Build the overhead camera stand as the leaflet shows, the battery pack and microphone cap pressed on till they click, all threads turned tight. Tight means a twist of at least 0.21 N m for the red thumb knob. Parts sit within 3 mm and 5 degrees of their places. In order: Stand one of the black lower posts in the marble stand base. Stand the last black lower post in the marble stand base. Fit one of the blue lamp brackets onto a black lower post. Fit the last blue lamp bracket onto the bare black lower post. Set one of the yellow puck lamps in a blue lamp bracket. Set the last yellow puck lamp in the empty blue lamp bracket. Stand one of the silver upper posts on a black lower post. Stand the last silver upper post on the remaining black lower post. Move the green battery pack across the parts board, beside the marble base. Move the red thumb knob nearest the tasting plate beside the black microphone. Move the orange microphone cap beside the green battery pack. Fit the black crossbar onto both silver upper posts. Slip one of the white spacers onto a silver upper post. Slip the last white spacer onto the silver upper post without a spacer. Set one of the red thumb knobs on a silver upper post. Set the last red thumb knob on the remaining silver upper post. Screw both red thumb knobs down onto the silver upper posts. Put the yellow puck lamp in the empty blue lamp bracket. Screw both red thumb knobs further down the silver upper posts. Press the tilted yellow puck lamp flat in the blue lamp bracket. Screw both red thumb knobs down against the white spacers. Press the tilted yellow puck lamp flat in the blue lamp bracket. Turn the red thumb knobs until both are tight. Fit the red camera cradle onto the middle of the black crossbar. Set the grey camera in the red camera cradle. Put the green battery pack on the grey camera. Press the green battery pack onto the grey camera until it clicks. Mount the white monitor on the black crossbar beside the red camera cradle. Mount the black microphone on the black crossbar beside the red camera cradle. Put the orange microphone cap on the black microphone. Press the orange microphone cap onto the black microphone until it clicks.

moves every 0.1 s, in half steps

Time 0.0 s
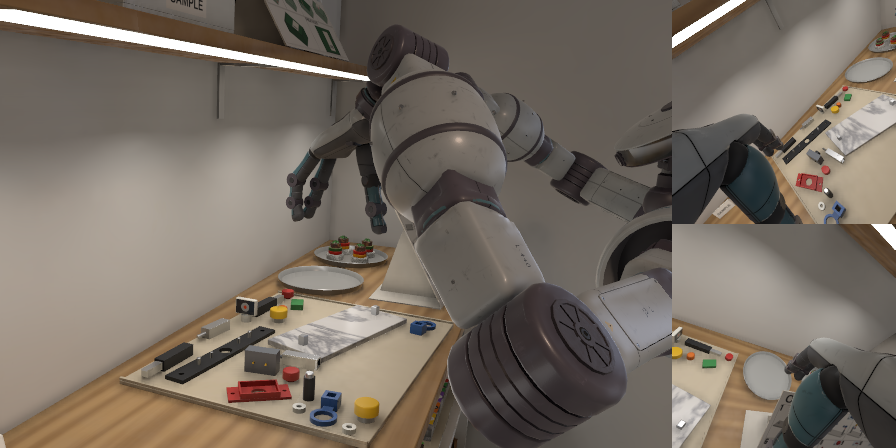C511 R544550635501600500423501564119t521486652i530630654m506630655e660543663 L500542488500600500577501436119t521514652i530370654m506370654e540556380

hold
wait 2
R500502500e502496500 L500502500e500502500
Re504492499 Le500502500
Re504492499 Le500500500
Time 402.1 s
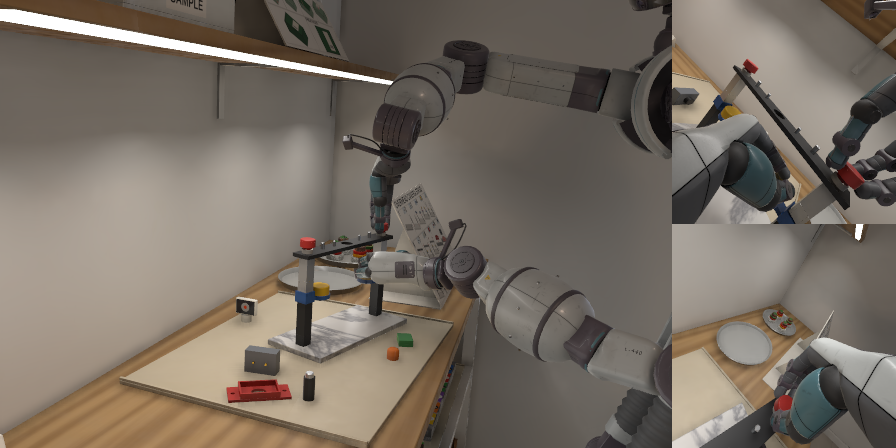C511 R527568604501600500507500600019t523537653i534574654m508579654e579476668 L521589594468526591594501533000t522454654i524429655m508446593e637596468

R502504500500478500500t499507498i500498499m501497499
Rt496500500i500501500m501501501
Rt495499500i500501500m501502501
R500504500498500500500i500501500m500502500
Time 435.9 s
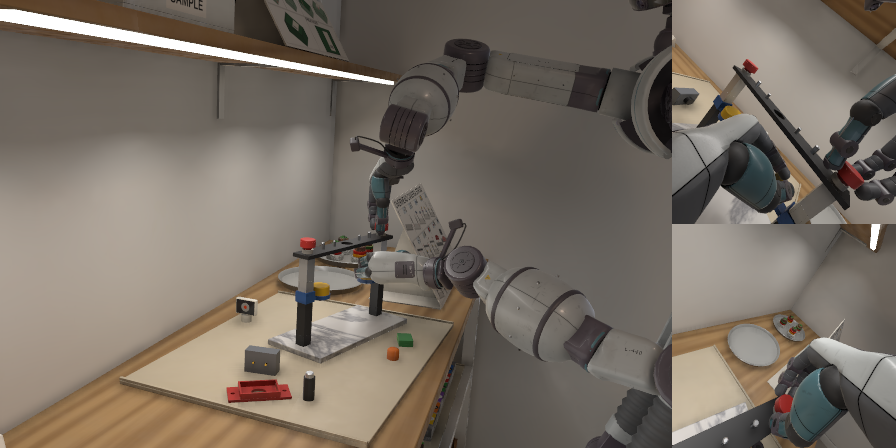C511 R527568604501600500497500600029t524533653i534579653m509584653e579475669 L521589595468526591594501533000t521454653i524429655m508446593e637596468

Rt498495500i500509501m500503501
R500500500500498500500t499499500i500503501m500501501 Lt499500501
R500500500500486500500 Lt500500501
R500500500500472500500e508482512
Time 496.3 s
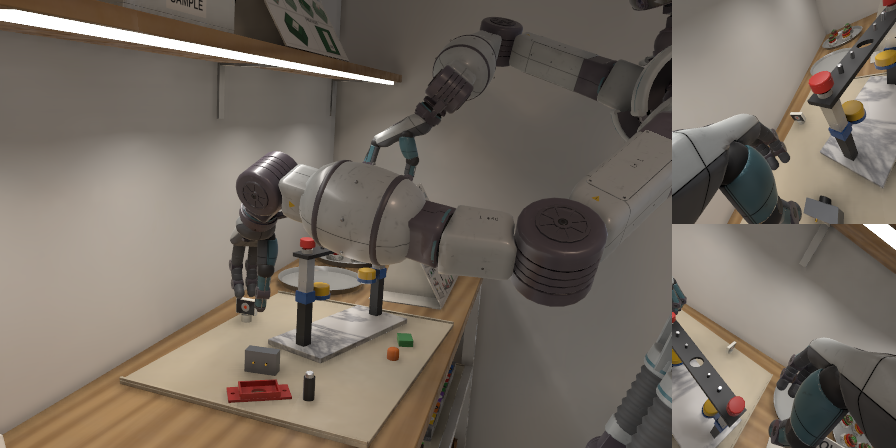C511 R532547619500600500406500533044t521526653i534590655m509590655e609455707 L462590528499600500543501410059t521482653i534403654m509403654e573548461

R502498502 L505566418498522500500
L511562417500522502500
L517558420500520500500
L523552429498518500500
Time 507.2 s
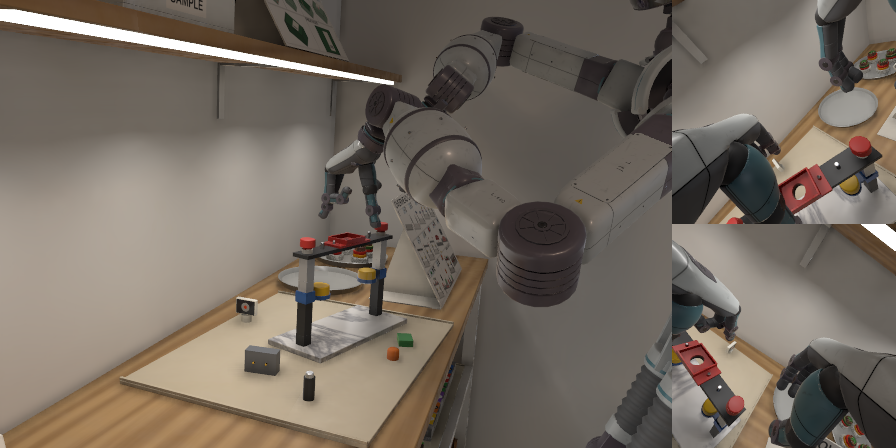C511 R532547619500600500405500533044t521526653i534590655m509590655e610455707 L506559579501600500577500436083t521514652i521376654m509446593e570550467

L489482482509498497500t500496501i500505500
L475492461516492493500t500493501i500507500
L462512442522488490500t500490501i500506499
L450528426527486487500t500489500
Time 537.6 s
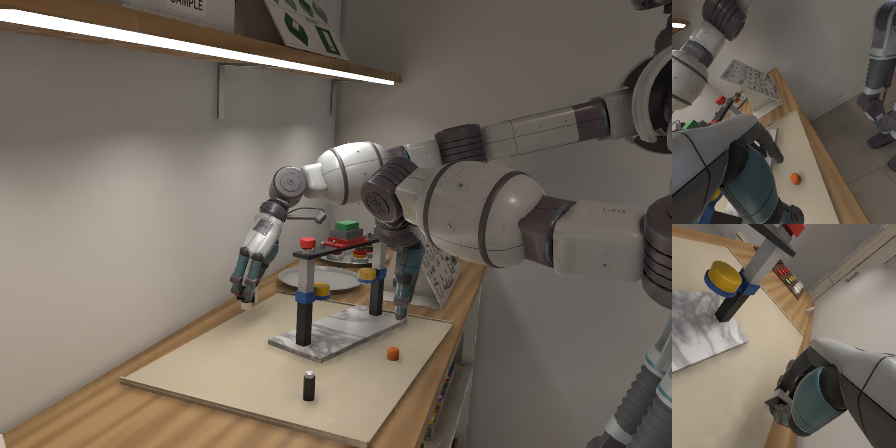C511 R454606591476597508466499406007t521546653i534574654m509573655e577527644 L532589531499600500476500403046t522487653i522397655m509446592e603539430

hold
hold
R500498500
hold
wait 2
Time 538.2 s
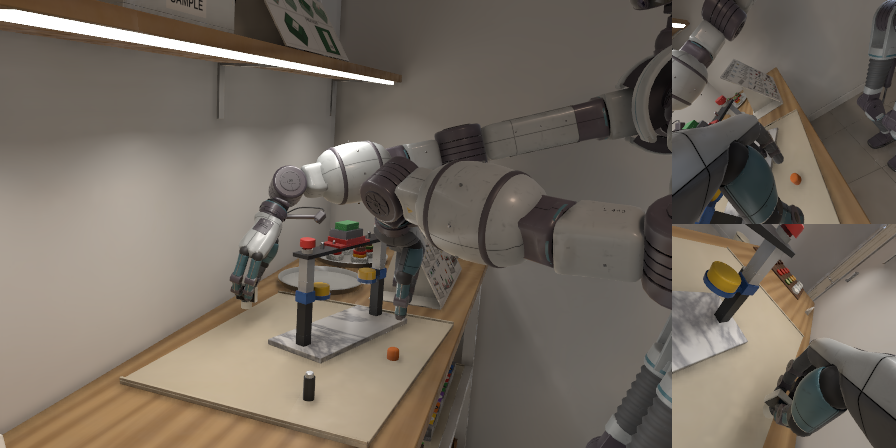C511 R454606591476597508466499406007t521546653i534574654m509573655e577527644 L532589531498600500476500403046t522487653i522397655m509446592e603539430

R502484498500502500500
R505468497500506500500
R509456494500516500500
R519456485500524500500
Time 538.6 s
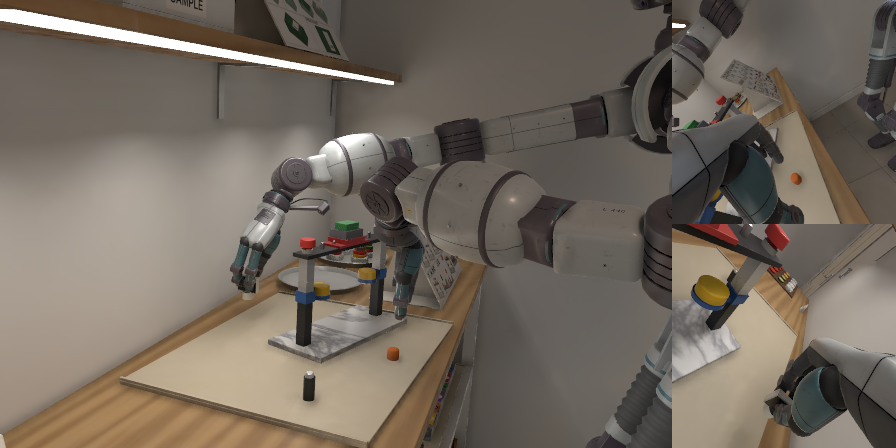C511 R456600590477597510459500409007t521546653i534574654m509573655e577523650 L532589531498600500476500403046t522487653i522397655m509446592e603539430

R526456480500532500500
R526454478498536500500
R529458477498536500500e496424536
R529462475498536500500
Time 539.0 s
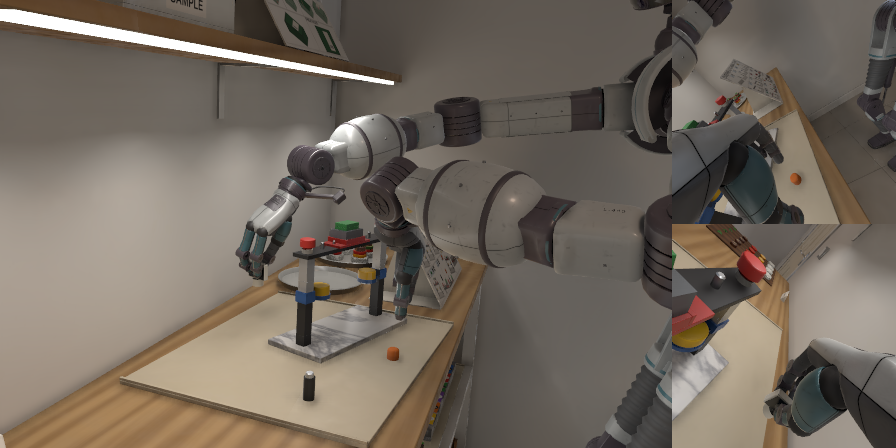C511 R462591586480597516437500422007t521546653i534574654m509573655e577510661 L532589531499600500476500403046t522487653i522397655m509446592e603539430

R529462477498538500500
R529462477498538498500
R527464476498538498500
R527464476500540500500
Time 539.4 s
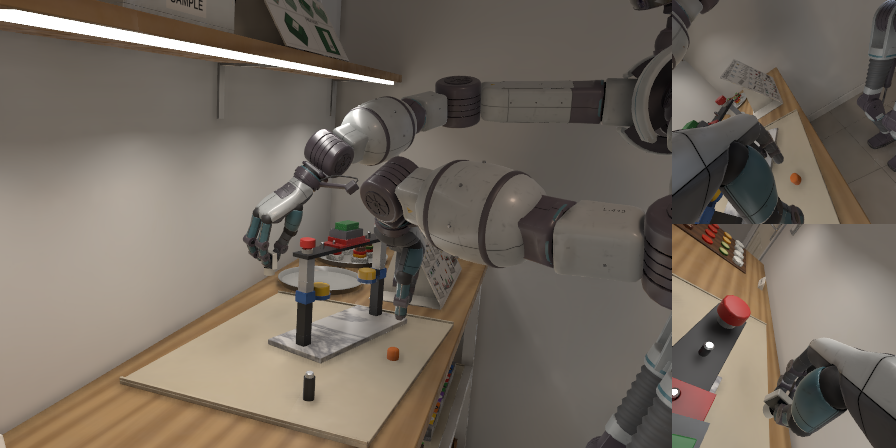C511 R468583581485597520418500443007t521546653i534574654m509573655e576498662 L532589531499600500476500403046t522487653i522397655m509446592e603539430

R528464479500540500500e495460483
R526464478500538500500e494462479
R526464478500538498500e492466474
R529468477500538498500e491474472
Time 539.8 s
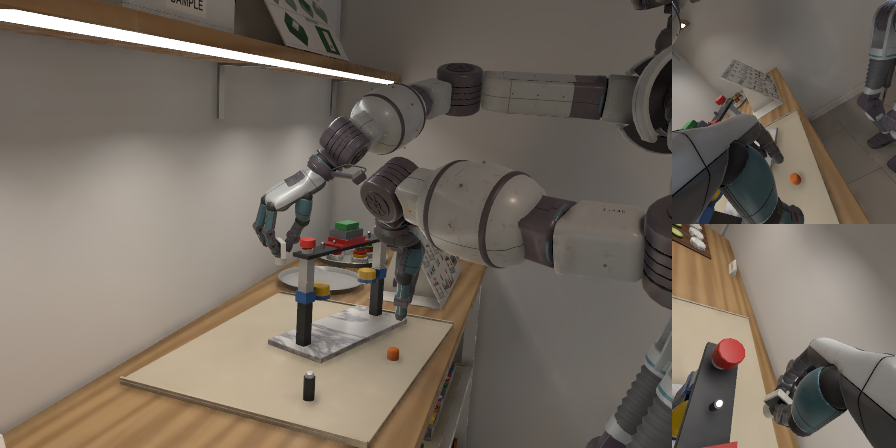C511 R474576577492597524405500468007t521546653i534574654m509573655e575490659 L532589531499600500476500403046t522487653i522397655m509446592e603539430

R526462478500538500500e492472468
R526462478500538500500e494476466
R526464478500538498500e494502468
R528468479502538498500t500509498m500495498e492530474
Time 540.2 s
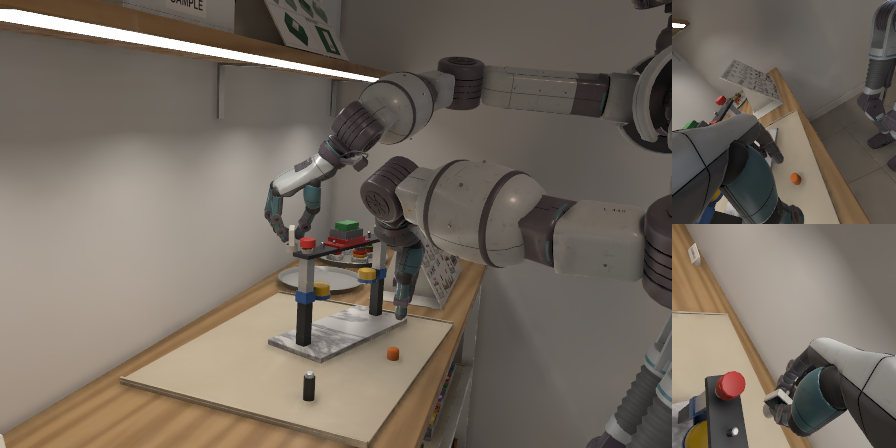C511 R480568573498597525400500496008t521546653i534574654m509573655e574487653 L532589531499600500476500403046t522487653i522397655m509446592e603539430

R526468478502538498500e492544474
R526468478500538498500e492546468
R526466480500538498500e494540464
R528468481502536498500e495532459
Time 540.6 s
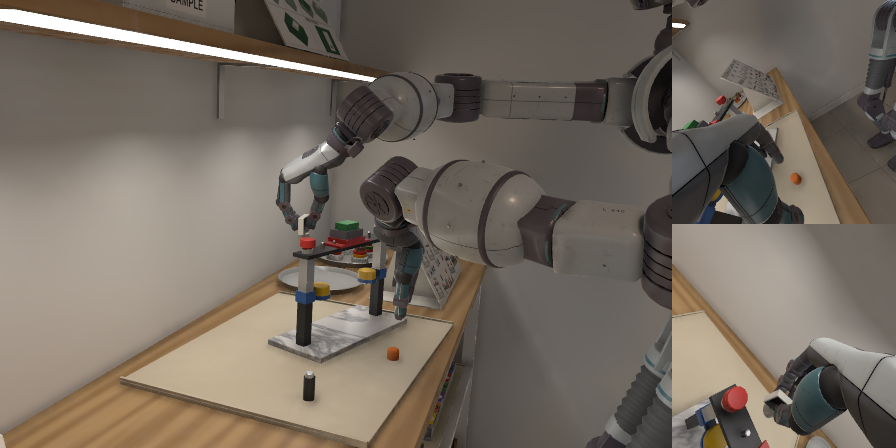C511 R485561569505597524403500523008t521545654i534574654m509573655e572495648 L532589531499600500476500403046t522487653i522397655m509446592e603539430

R528472481502536498500e494516456
R526476482502534498500
R522480482502532498500
R519484483500530498500e496482457
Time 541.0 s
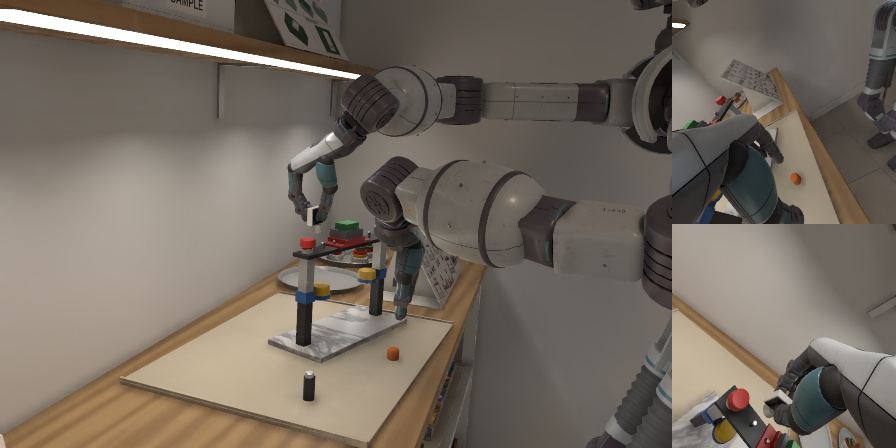C511 R491556565511597523411499546008t521545654i534574654m509573655e571497639 L532589531498600500476500403046t522487653i522397655m509446592e603539430

R521494485500528498500e497486461
R519502487502526500500e498498467
R514522490500518498500e498514475
R505528495500508498500
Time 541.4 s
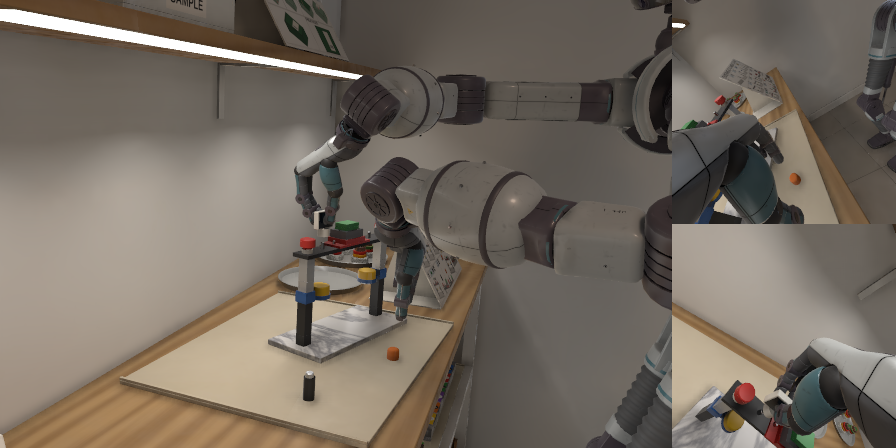C511 R495558563515597521420500560008t521545654i534574654m509573655e571497633 L532589531499600500476500403046t522487653i522397655m509446592e603539430

R500518500
hold
hold
hold
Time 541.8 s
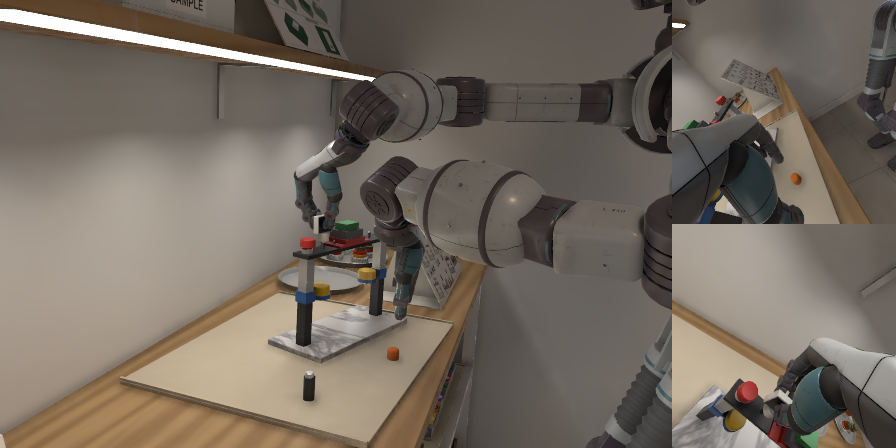C511 R494559563515597521420500560008t521545654i534574654m509573655e571498632 L532589531498600500476500403046t522487653i522397655m509446592e603539430

R500502498502502500500
R501506496502504500500
R501508496
R500506500
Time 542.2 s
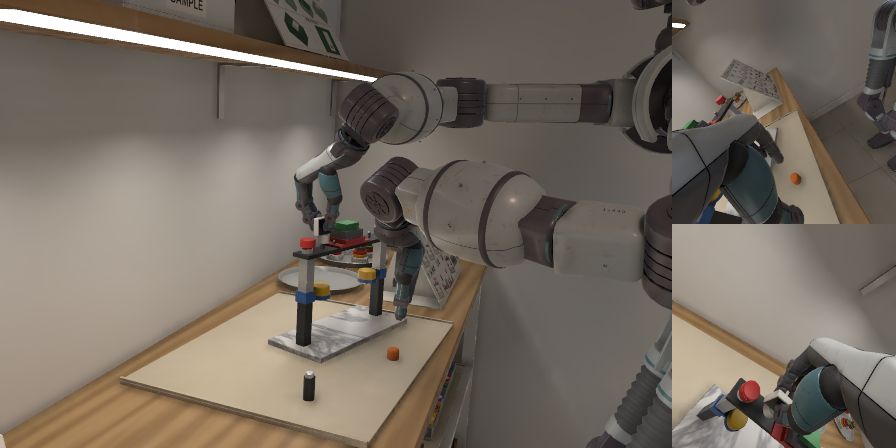C511 R495561562516596521421499561008t521545654i534574654m509573655e571498631 L532589531499600500476500403046t522487653i522397655m509446592e603539430

R500508502
R500510502
R500508500
hold
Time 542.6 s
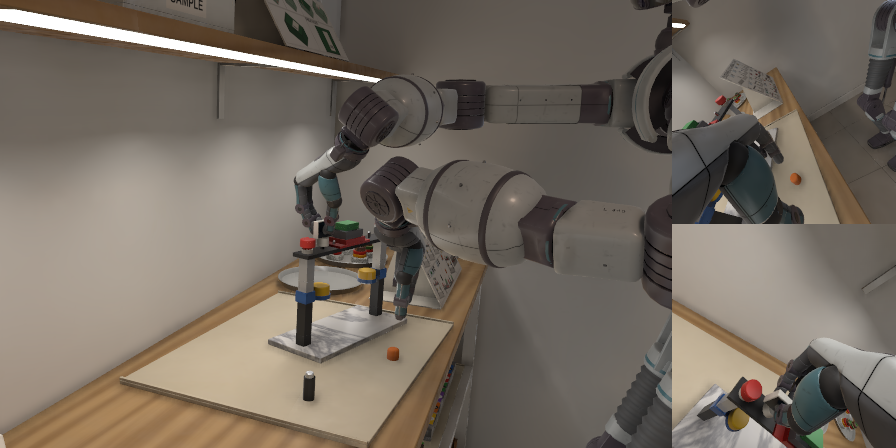C511 R494562562515596521421499561008t521545654i534574654m509573655e571500631 L532589531499600500476500403046t522487653i522397655m509446592e603539430

hold
hold
R500502500500502500500
R500504500
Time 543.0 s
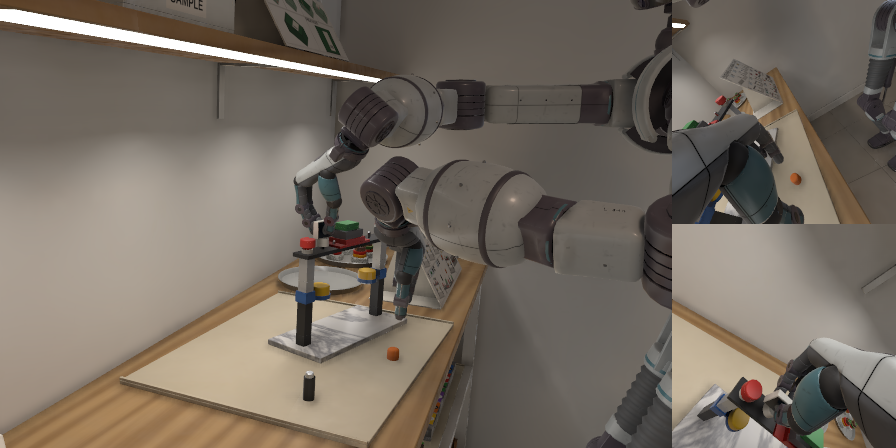C511 R494562562516596521421499562008t521545654i534574654m509573655e571500631 L532589531498600500476500403046t522487653i522397655m509446592e603539430

R500508500
R500510500t501507498i499496499m500496498
R500508500t500502499i500499499m500499499
R500504500t500499500i500501500m500501500
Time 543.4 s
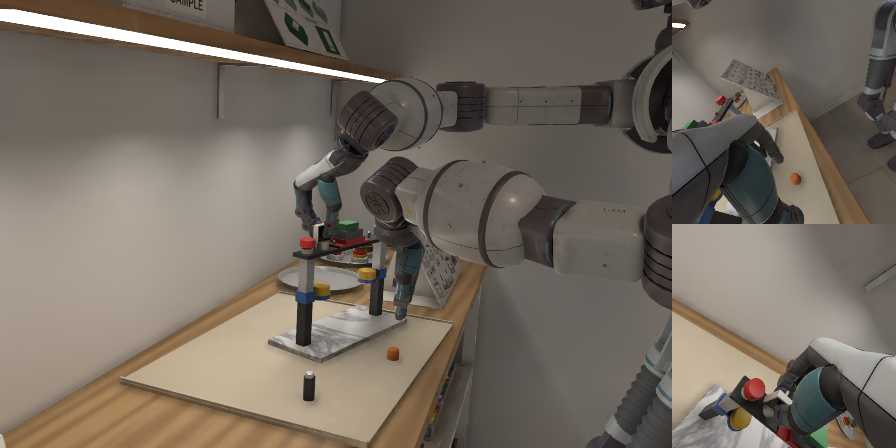C511 R494564562516596521421499562008t521545654i533574654m509573654e571501630 L532589531499600500476500403046t522487653i522397655m509446592e603539430

hold
Ri500501500m500501500
R500502500t500499500i500501500m500501500
R500500500t500497500i500503500m500503500 L498502500t500498500i500501500
R502486502t500491499i500506500m500506500 L489504492500496500500t500495500i500505500
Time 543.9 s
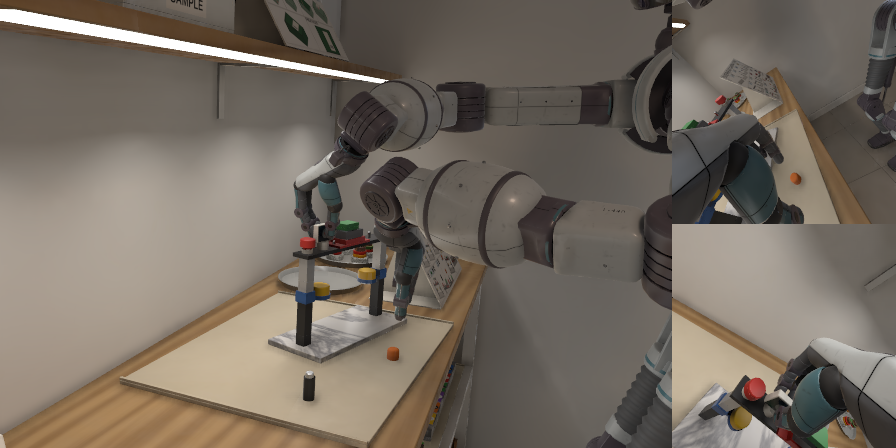C511 R495564562516596521421499562014t520542654i534577654m509577655e571501630 L532589531499600500476500403045t522486653i522397655m509446592e603539430

R503470509t501493499m500504500 L479508484500490500500t500491500i500508500
R509456528498500502500t501496500i500502500m500501500 L462514473500484500500t499490500i500510500
R519454552495500503500i500499500e505474574 L450520462500480500500t499489500i500511500
R526462580493500505500t500501500e511478606 L435524454500474500500t499490500i500506500
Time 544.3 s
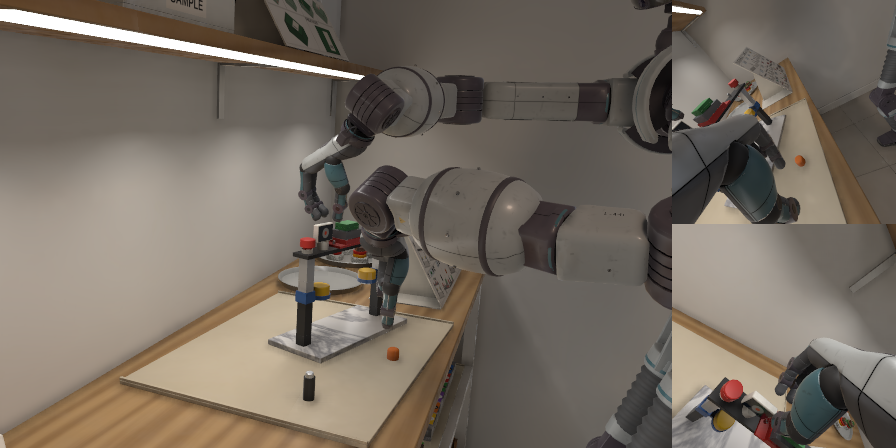C511 R497555569513597519421499562023t521536653i534580654m509579655e571497639 L523593524499600501488500401027t521474653i522410655m509446592e603539429

R531472597491500504500e519468621 L426528450498470500500t500498500i501505500
R534482606491500504500e527462629 L423530445498470500500t500498500i500504500
R535486608491500504500e536472626 L421530443500468502500
R538490606491500504500e545490624 L421530441500468502500t501494499i501507499m500500498
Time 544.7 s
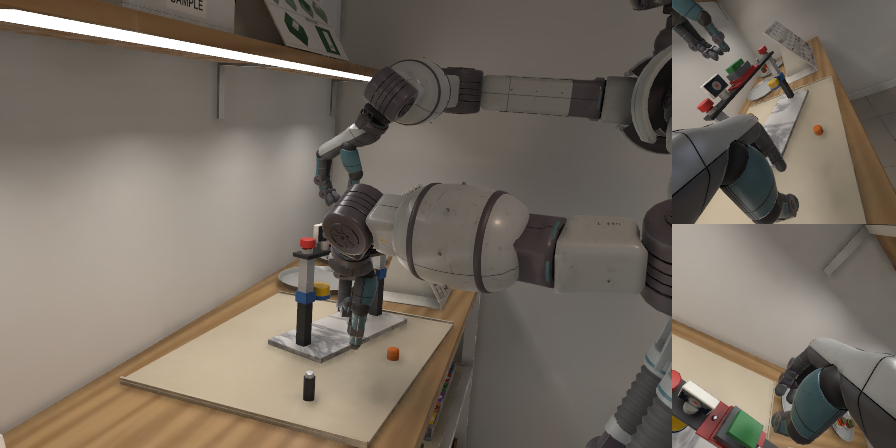C511 R504552591509599513421499561021t521537653i534579654m509579655e577491665 L506599512500600501511501401021t521471653i522414655m509446592e603541431

R538490606491500504500e551500621 L423530443498468502500t500498500i500501500m500500501
R536490606491500504500e556502616 L432528451498472502500t500499500
R536494606491502504500e563504611 L442524459498476502500
R536494606491500504500e568502608 L455516469498482502500
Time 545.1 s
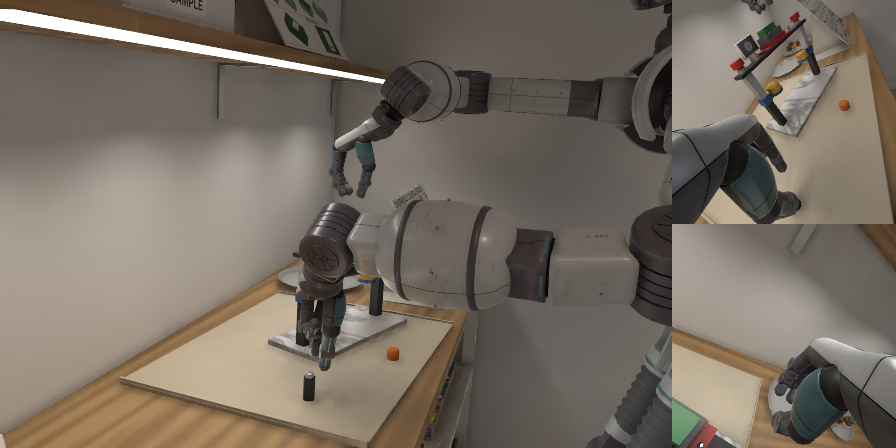C511 R511550613504600506421499562021t521537653i534579654m509579655e589491690 L493604502500600500530500405019t521469653i522415655m509446593e600544434

R536496604491500504500e575504603 L469510478497488504500
R534506596491500504500e571512590 L486508489
R526510580493500505500e564512573 L494500497500498502500
R517524552496500501500e542516546
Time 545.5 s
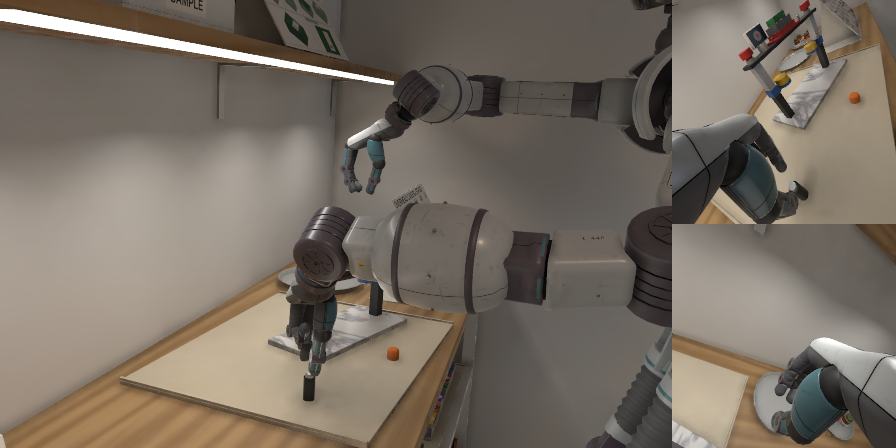C511 R518551632500600500421500561021t521537653i534579654m509579655e604493709 L490605500499600500534500406019t521469653i522415655m509446593e599544435

R508526526e520514522
R501518506500500500500
hold
hold
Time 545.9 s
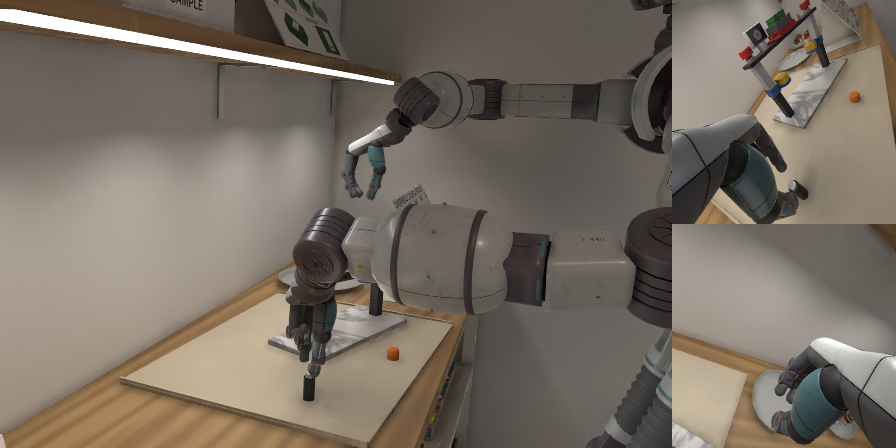C511 R518554633500600500421500561021t521537653i534579654m509579655e607495712 L489605500499600500534500406019t521469653i522415655m509446593e599545435

hold
hold
hold
L500510500
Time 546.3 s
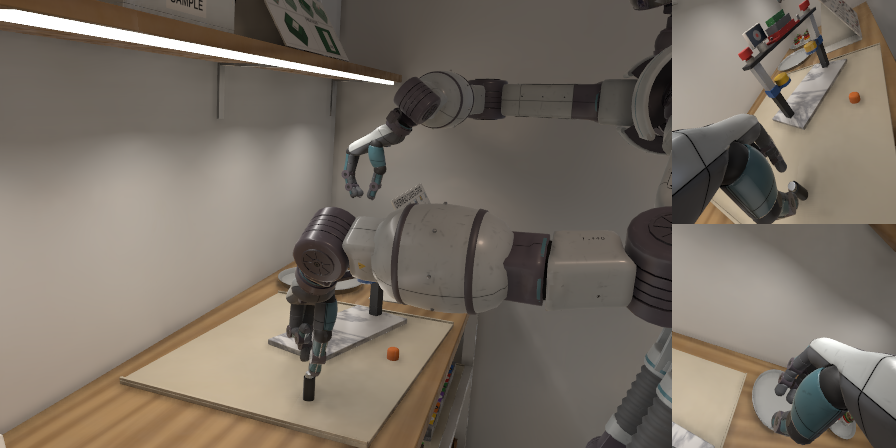C511 R518554634500600500421500561021t521537653i534579654m509579655e606495712 L490605500499600500534500406019t521469653i522415655m509446593e599545435

L500522502
L502532502
L500532500t500498500i500502500
L500528500t500495500i501506500
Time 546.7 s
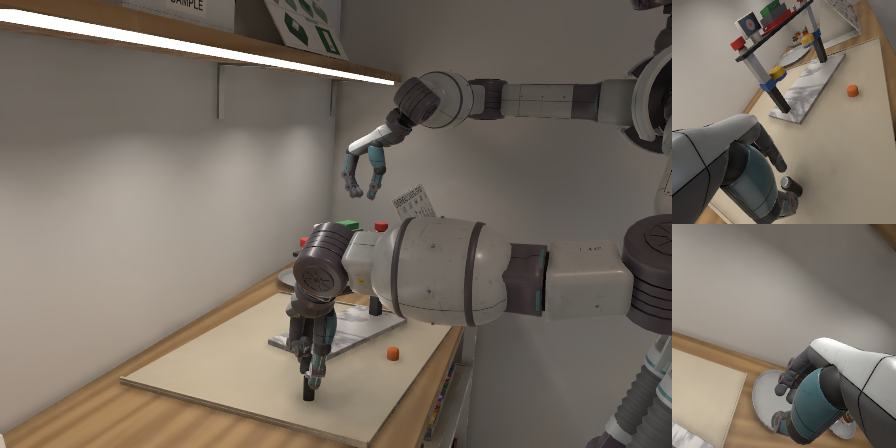C511 R518554634500600500421500561021t521537653i534579654m509579655e606495712 L490611500499600500534500406018t522468653i523416655m509446593e600547436

L500522500
L500514500t500496500i501506500
Lt500496500i501505500
Lt500496500i501505500
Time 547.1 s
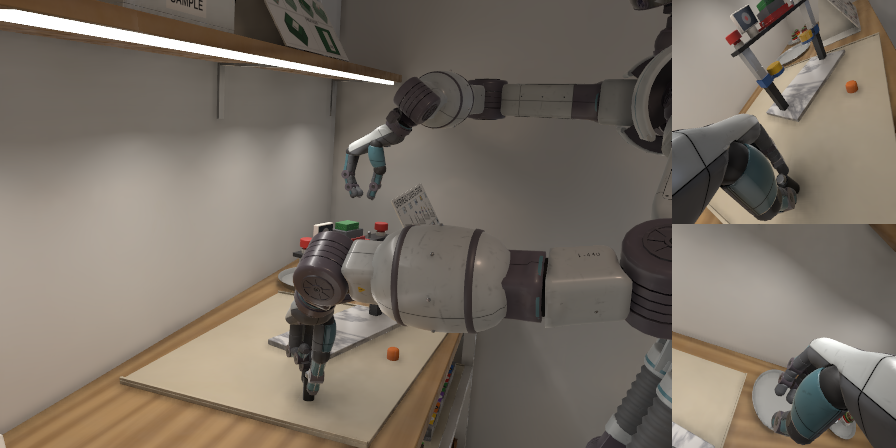C511 R518554634500600500421500561021t521537653i534579654m509579655e606495712 L490614501499600500534500406009t522464653i524422655m509446593e600549437

Lt499496500i500505500
Lt499500500i500501500
Lt500497499i500504499m500500499
Lt501493498i501507498m500500496
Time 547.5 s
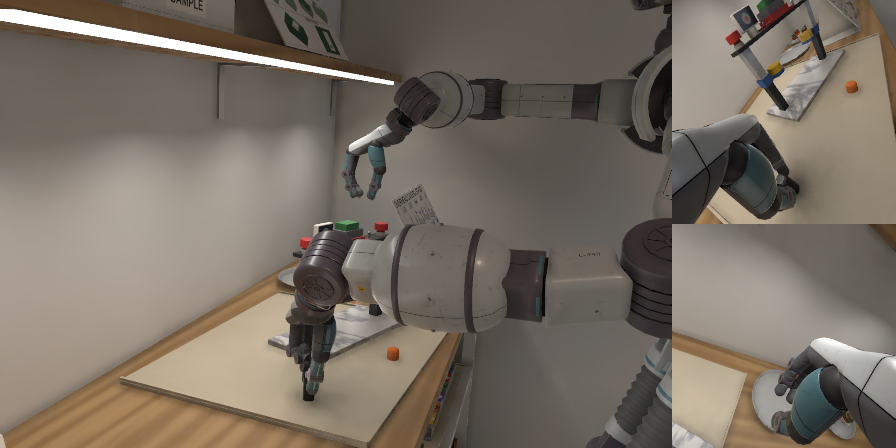C511 R518554634500600500421500561021t521537653i534579654m509579655e606495712 L490614501499600500534500406007t521462653i524425655m509446593e600549437

L500498500t501490497i501509497
L500486500m500500496
L500472500t501490498i501510497m500500496
L500464500m500500496
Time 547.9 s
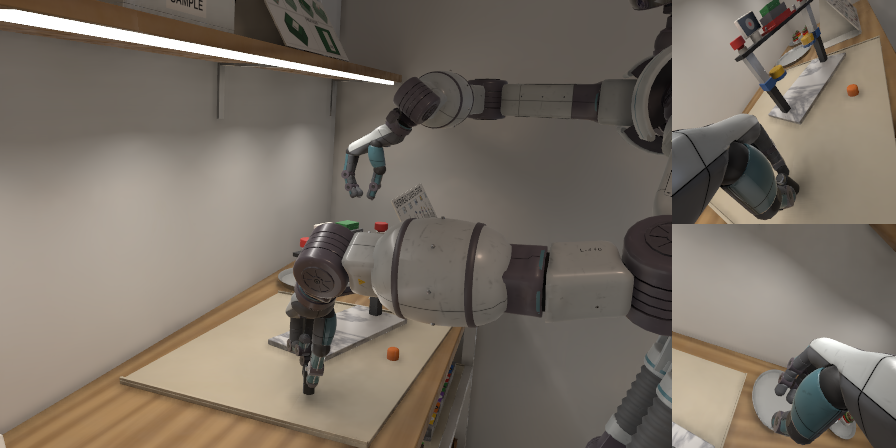C511 R518554634500600500421500561021t521537653i534579654m509579655e606495712 L490610500499600500534500406005t521461653i524426655m509446587e600547436

L500466500m500500496
L500478500
Lm500500496
L500500500
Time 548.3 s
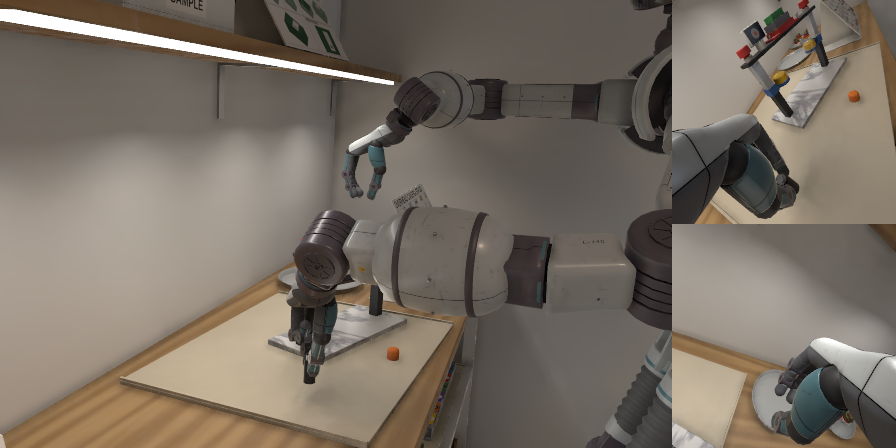C511 R518554634500600500421500561021t521537653i534579654m509579655e606495712 L490606501499600500534500406005t521461653i524425655m509446582e600545435

Lm500500496
L502498502
L508492510m500499498
L520484522
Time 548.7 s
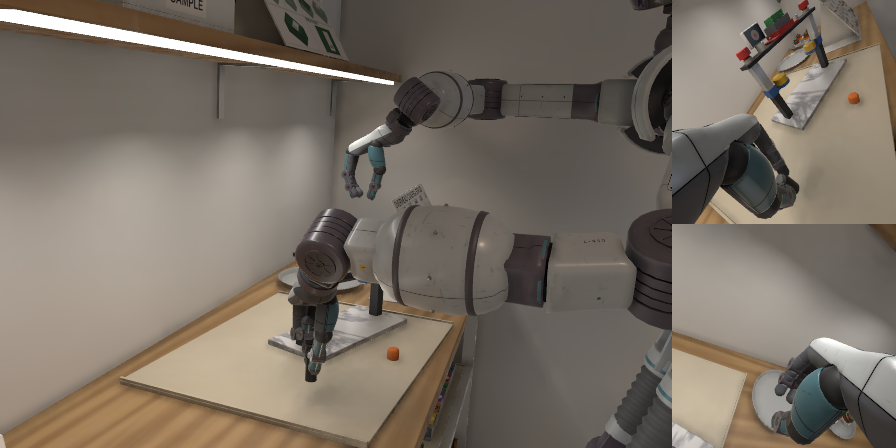C511 R518554634500600500421500561021t521537653i534579654m509579655e606495712 L491605502499600500534500406005t521461653i524425655m509445579e600545435

L536472539
L547462553
L557452565500498500500
L562446572500498498500e510466477
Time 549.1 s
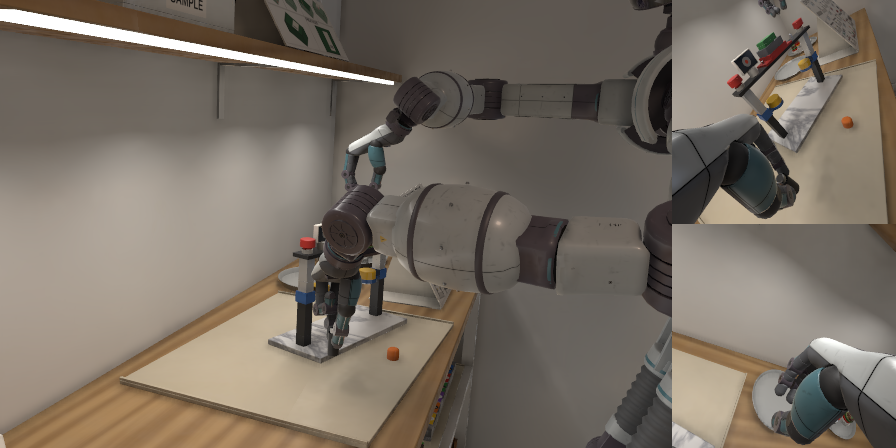C511 R518554634500600500421500561021t521537653i534579654m509579655e606495712 L502597514499600499535500406006t521461653i524425655m509445579e603541431

L566446575
L566446575
L563448578
L556444581
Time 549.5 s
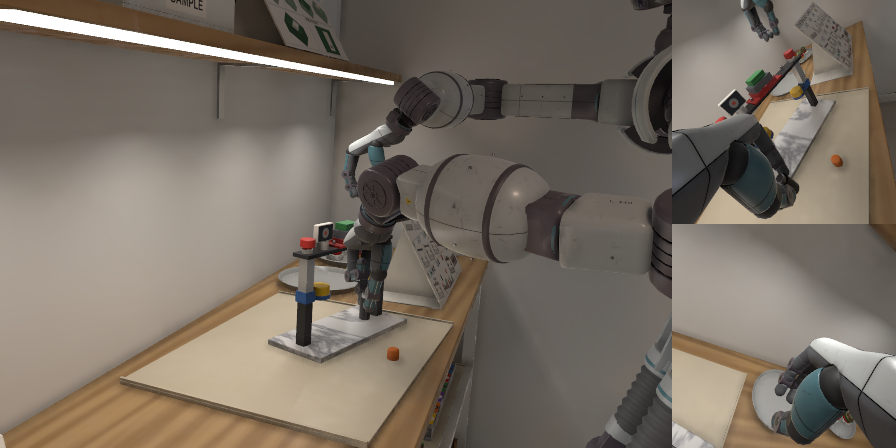C511 R518554634500600500421500561021t521537653i534579654m509579655e606495712 L515586530499600499535499406006t521461653i524425655m509445579e603536428

L545442587500498498500
L534444592
L523444596
L513444598502500498500
